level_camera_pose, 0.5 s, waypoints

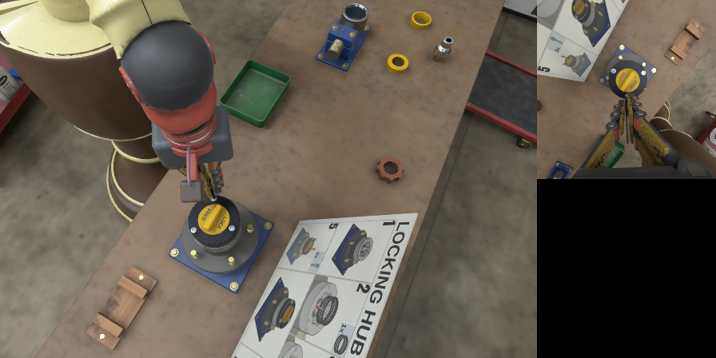R -89 539 227, 0 100 -1, -99 0 -14, 4. Camera 726, 1 91 40, 100 -1 0
R478635307500600499401500486004

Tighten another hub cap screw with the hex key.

R478636307500600499401500485000
